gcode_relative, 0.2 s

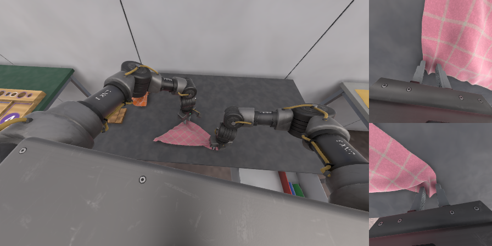R 391 -121 814, -1 0 -100, 29 -96 -1, 26. L 534 89 814, 0 0 -100, -83 55 0, 26. Base. Head 12 60. Camera 114 14 1522, 49 10 -87, 21 -98 0

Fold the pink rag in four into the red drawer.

T1 G91 G1 X0.0 Y0.0 Z0.0 A0.0 B0.0 C0.0 S26.2
T2 G91 G1 X0.0 Y0.0 Z0.0 A0.0 B0.0 C0.0 S26.3
